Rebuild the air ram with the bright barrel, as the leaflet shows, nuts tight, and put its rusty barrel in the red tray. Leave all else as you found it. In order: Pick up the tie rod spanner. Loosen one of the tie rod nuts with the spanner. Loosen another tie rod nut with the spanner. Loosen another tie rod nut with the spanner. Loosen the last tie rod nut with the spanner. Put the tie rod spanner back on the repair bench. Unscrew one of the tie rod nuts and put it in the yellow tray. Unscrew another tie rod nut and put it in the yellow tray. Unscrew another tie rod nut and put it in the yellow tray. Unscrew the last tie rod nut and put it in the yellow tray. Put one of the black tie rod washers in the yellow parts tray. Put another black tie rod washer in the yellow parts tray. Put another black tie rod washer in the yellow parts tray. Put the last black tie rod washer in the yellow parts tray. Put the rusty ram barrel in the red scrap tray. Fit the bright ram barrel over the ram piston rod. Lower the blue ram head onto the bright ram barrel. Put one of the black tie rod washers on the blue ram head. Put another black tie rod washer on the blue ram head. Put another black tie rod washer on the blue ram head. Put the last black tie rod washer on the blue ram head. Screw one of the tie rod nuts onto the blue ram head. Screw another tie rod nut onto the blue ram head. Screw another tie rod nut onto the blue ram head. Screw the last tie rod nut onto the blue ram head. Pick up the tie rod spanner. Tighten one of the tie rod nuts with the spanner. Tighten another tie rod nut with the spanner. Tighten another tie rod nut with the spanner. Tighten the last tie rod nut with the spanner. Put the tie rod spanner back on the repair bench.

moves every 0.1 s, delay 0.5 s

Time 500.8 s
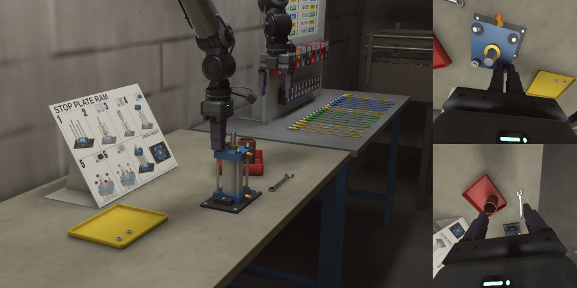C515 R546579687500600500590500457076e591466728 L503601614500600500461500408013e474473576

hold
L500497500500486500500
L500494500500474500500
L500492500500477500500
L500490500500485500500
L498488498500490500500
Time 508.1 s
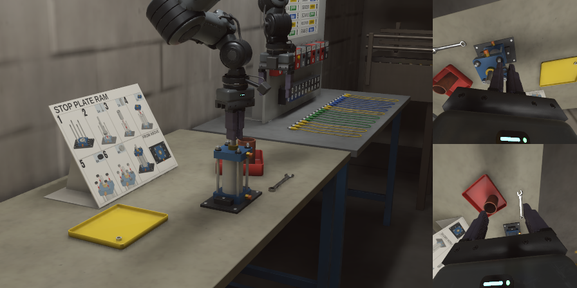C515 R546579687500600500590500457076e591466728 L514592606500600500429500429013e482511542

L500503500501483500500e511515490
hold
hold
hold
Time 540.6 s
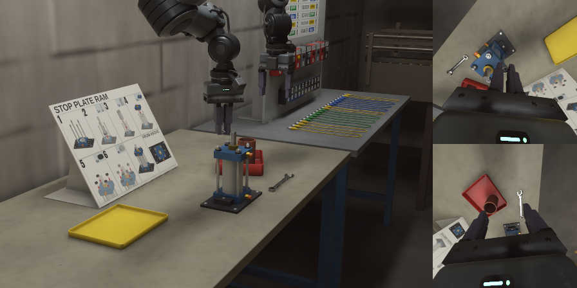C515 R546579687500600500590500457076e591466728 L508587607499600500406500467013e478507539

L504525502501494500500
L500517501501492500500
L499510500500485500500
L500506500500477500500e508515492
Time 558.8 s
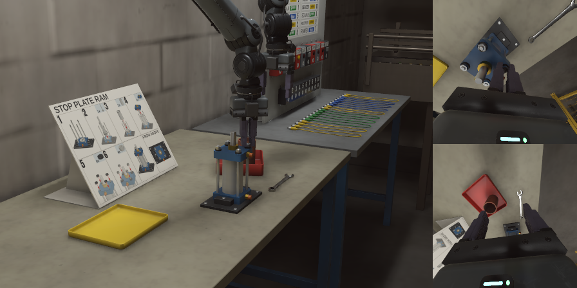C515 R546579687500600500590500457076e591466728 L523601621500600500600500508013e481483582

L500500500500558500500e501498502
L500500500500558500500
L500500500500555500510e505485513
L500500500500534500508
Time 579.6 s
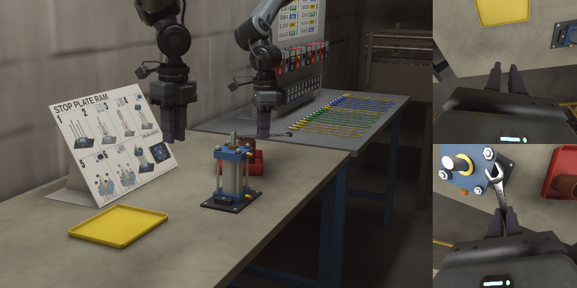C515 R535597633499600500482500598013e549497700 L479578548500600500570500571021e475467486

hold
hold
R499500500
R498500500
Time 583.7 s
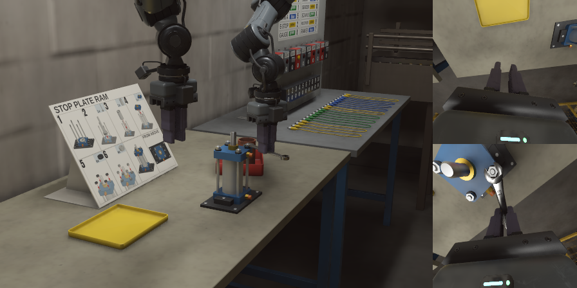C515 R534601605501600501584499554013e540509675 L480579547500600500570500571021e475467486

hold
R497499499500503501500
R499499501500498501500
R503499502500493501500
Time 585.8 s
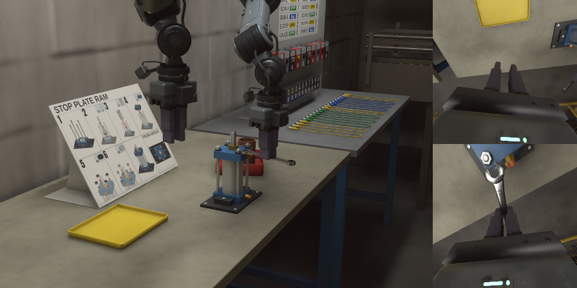C515 R534601592500600500571500570013e530504661 L479578547500600500570500571021e475467486

R498500502
R497500502
R497499501
R498499501
R498500502
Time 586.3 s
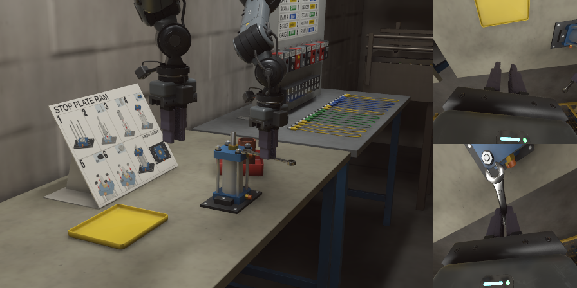C515 R534601592500600500571500571013e530504660 L479578547500600500570500571021e475467486

R498500502
R499500501500500500500
hold
hold
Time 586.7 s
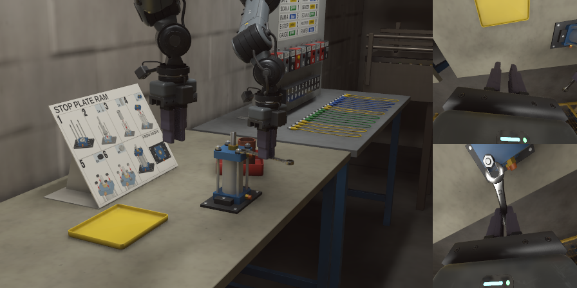C515 R533601593500600500571500571013e530503661 L479578547500600500570500571021e475467486

R499500502500498500500
R498500504500497500500
R495500502500501500500
R494500500500505500500
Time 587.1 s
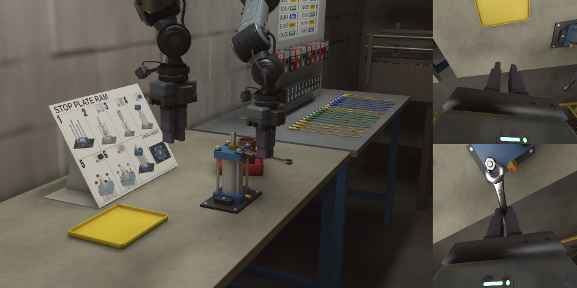C515 R533601593500600500570500571013e530503662 L479578547500600500570500571021e475467486

R496499501500503500500
R497499502500501500500
R493500497500510500500
R488500491501522500500
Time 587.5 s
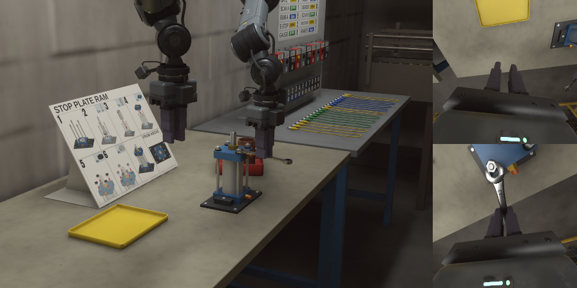C515 R532601594500600500569500573013e530503662 L479578547500600500570500571021e475467486

R485500490500528501500
R483500491500529501500
R482500493500530501500
R481500495500530501500
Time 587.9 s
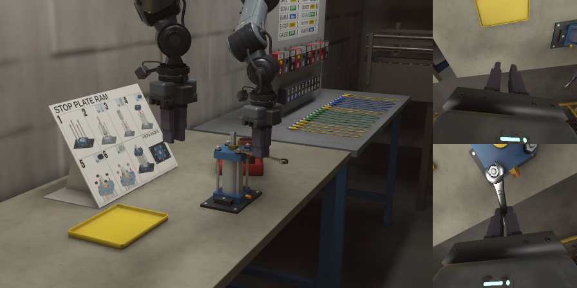C515 R530600594500600499573500568013e530502663 L479578547500600500570500571021e475467486

R480500497500530501500
R480500499499530501500
R480500501500530501500e501502498
R480500503500529501500
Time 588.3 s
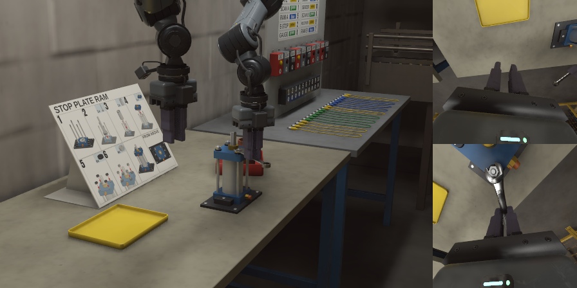C515 R524601590500600500594499534013e531506658 L479578547500600500570500571021e475467486

R483500504500525501500
R487500505500520501500
R491500504500513501500
hold
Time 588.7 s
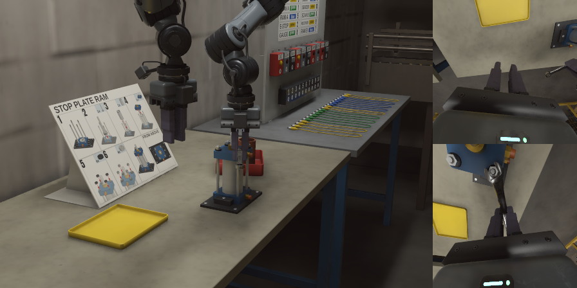C515 R516600588501600500600499492013e533508656 L479578547500600500570500571021e475467486

hold
hold
R494500504500509501500
R490500505500515501500
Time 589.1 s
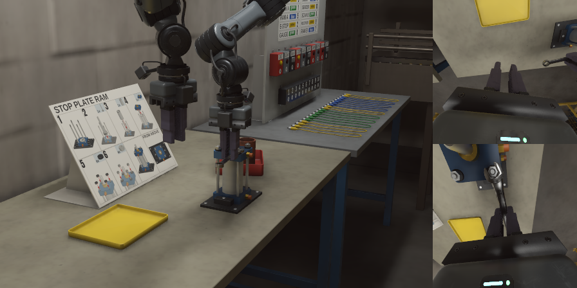C515 R510601589501600500593499462013e533509655 L479578547500600500570500571021e475467486

R492500505500512501500
hold
hold
R500500501500498501500
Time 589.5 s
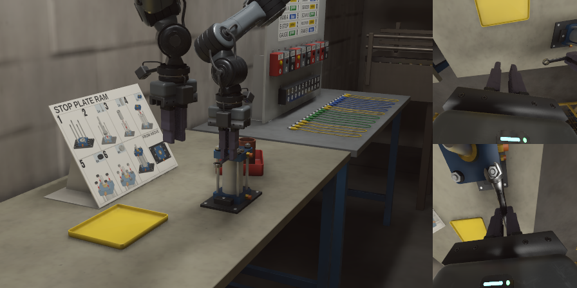C515 R510601589501600500592499460013e533509655 L480578547500600500570500571021e475467486

R503500498500494501500
R502500492500495500500
R499499486500497500500
R498494485
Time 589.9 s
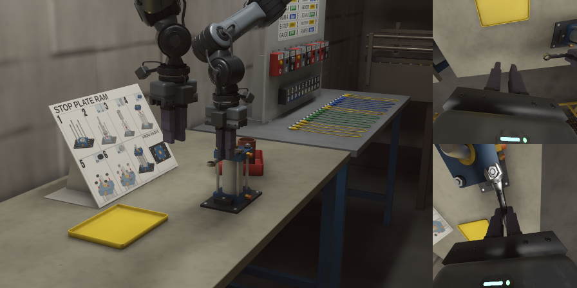C515 R508601590501600500587499451013e534510655 L480578547500600500570500571021e475467486

R497490491500498500500
R494492499500492500500
R490496506500486500500
R488499511500482500500
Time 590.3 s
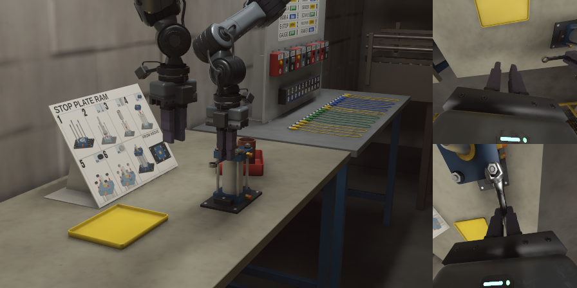C515 R508601588500600500590500456013e533510654 L479578548500600500570500571021e475467486

R488501513500481500500
R492506510500487500500
R496510506500495500500
R499507503
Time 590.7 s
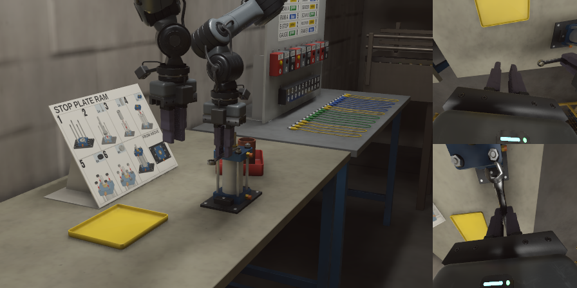C515 R506598585500600500593500464013e532508651 L479578547500600500570500571021e475467486

R500502501
hold
R500500499500499500500
hold
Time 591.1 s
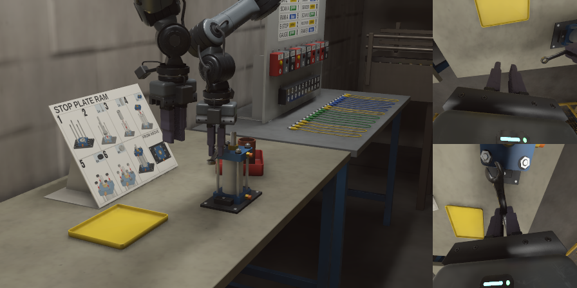C515 R502599590500600500599500486013e530505653 L479578547500600500570500571021e475467486

R500500500
hold
R500500502
R500500502
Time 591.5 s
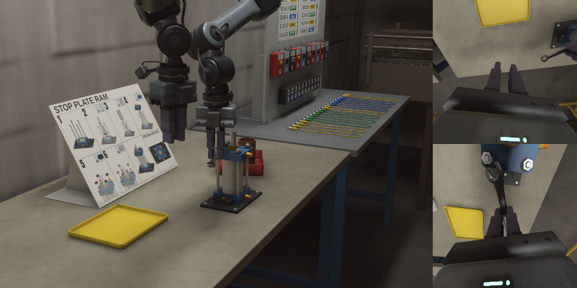C515 R502600590500600500599500486013e530505653 L479578547500600500570500571021e475467486

R500500503
R500499503
R500499503
R500500503
hold
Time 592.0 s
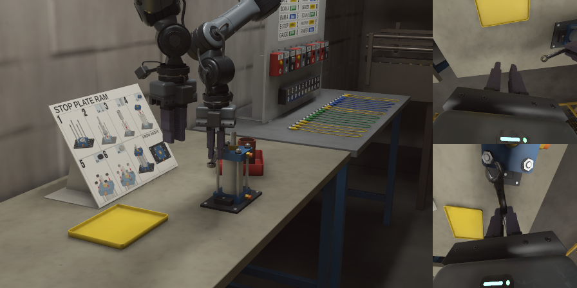C515 R502601591500600500599500487013e530505653 L479578547500600500570500571021e475467486

hold
R500500500
R500500498
hold
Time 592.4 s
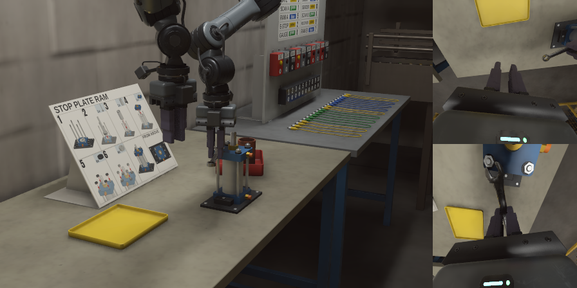C515 R502600591500600499599500487013e530505654 L479578547500600500570500571021e475467486

hold
R500500500
R500500502
R500500503
R499500503
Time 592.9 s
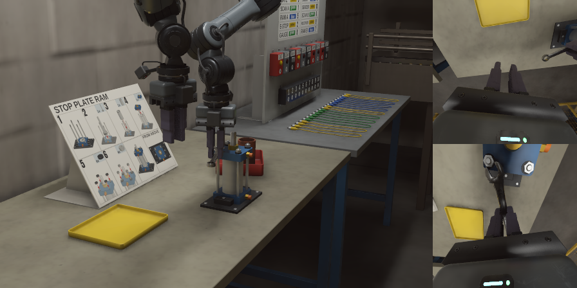C515 R501601591500600500599500487013e530505654 L479578547500600500570500571021e475467486

R499500503
hold
hold
hold
R501500502500498500500
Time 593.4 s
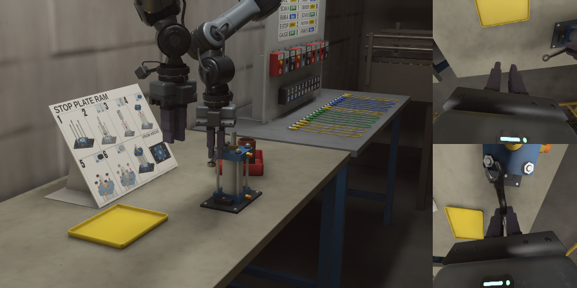C515 R502601591500600500599500487013e530505654 L479578547500600500570500571021e475467486

R502500504500497500500
R499500505500501500500
R496500505500505500500
R498499504
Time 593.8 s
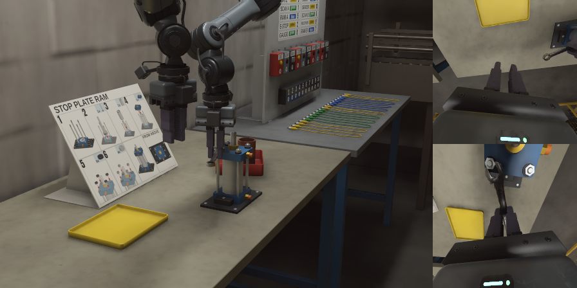C515 R501601592500600500599500487013e530505655 L479578547500600500570500571021e475467486

R500499503
R494500503500510500500
R487500504500521500500
R484500505500527500500e499500495
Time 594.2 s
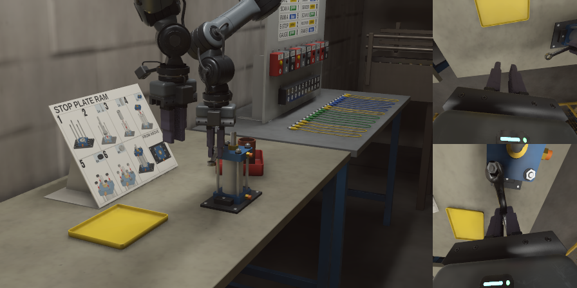C515 R501601594500600500599500487013e530505656 L479578547500600500570500571021e475467486

R483500507500528500500
R484500509500528500500
R485500511500528501500
R486500513500529501500
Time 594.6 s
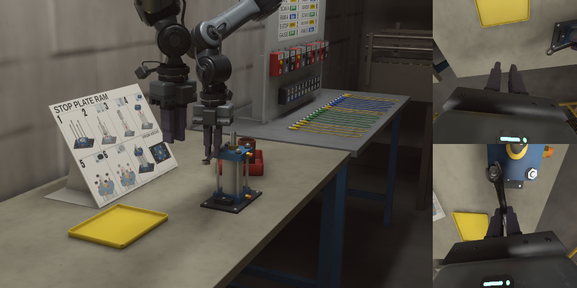C515 R499600595500600500597500475013e531505657 L479578547500600500570500571021e475467486

R487500514500529500500
R489500516501529500500
R490500517501528501500
R493500516501525501500
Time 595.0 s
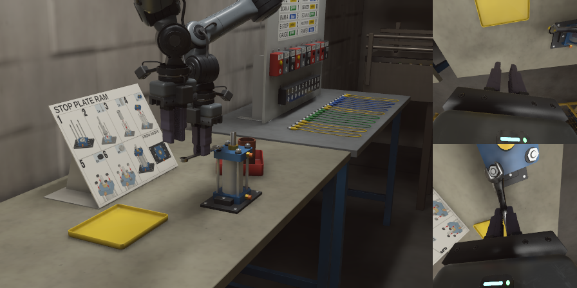C515 R492601598500600500579499439013e531506655 L479578547500600500570500571021e475467486

R495500513500520501500
R497500509500512500500
R499500505501506500500
hold
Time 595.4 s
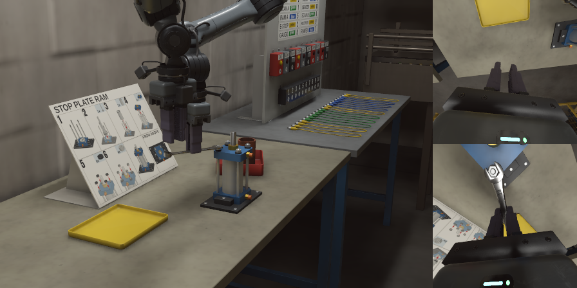C515 R486601604500600500549500413013e532507656 L479578547500600500570500571021e475467486

hold
R499500507501509500500
R498500510501514500500
R499500509500511500500
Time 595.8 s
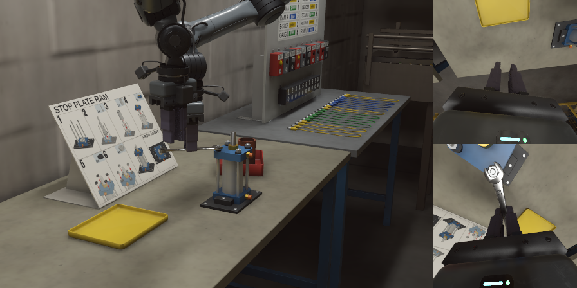C515 R485601607500600499530499404013e533508658 L479578547500600500570500571021e475467486

hold
R500500504501504500500
hold
hold
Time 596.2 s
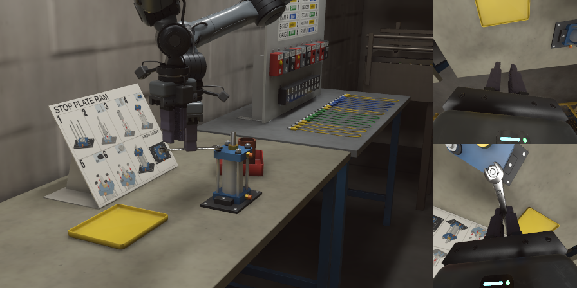C515 R484601608500600500524500403013e534509658 L479578547500600500570500571021e475467486

R501500501501499500500
R500500498501495500500
R495500494
R488498492
R485492491500499501500
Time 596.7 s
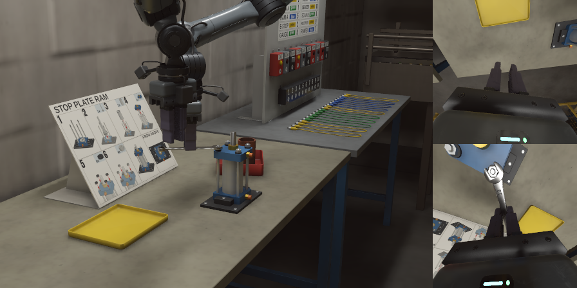C515 R484601609500600499519499402013e534509659 L479578547500600500570500571021e475467486

R491487494
R497481498
R501475501499499501500e495492512
R511475508500496500500e497489525
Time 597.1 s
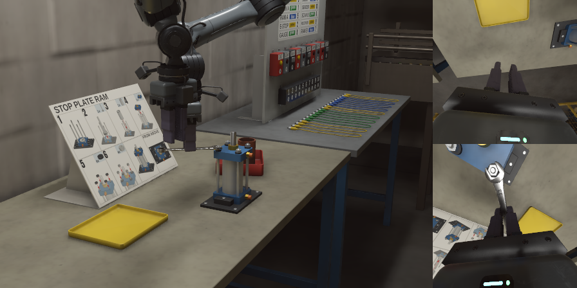C515 R483601608501600500523500403013e533508657 L480579548500600500570500571021e475467486

R522478516500492500500e499487534
R533486522500489499500e504485543
R541494528500488499500e507482547
R548499531500487499500e508475549
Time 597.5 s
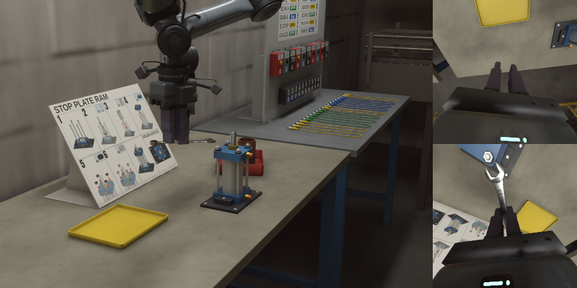C515 R480594606500600500524500403013e530505654 L479578547500600500570500571021e475467486

R551500533500486499500e509470548
R552501535500486499500e516478544
R553501535500486499500e525489542
R552501534500486499500e531494540
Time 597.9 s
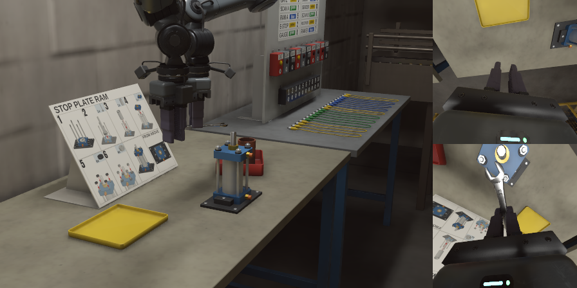C515 R490586613499600500536501407013e530500669 L479578547500600500570500571021e475467486

R550504533500486499500e534496537
R545515530500486499500e538504531
R541527527500486500500e541512525
R534539522500486500500e536515516
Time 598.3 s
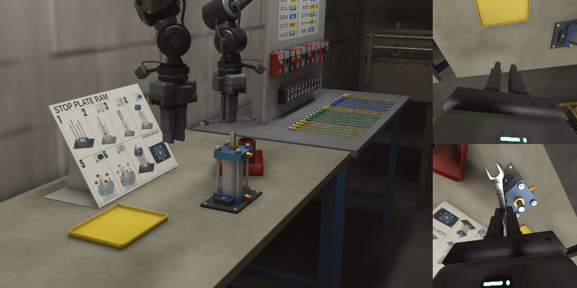C515 R513586628499600500555501416013e535490690 L479578547500600500570500571021e475467486

R529548519500486500500e528516508
R524553516500486500500e520516502
R522554515500487500500e514518497
R517554512500489501500e513522492
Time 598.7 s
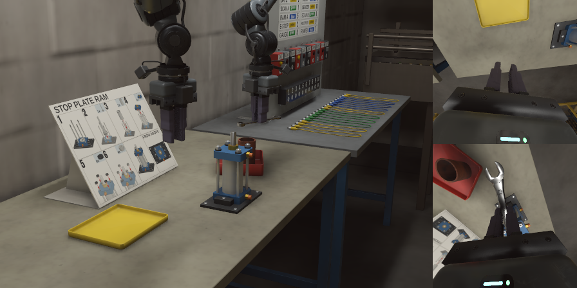C515 R533590643500600500572500430013e550489706 L479578547500600500570500571021e475467486

R512553509500491501500e515527488
R507545505500495500500
R502533502
R499522500
